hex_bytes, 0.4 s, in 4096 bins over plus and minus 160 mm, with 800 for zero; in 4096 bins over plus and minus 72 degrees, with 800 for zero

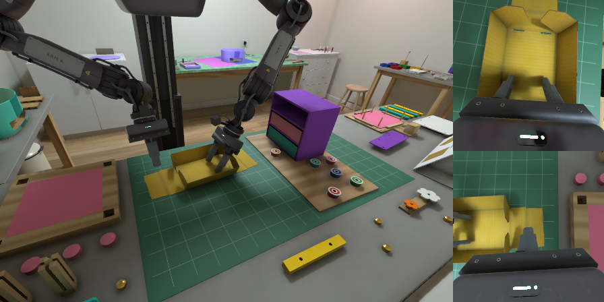R -191 384 494, 26 87 -42, -85 0 -53, 0. L -23 438 568, -44 86 -26, -50 0 87, 60. Base. Camera 455, 3 56 83, 100 -5 0

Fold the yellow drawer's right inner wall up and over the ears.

6A3A549897F67F9824FFF80780080380080080074F800800800
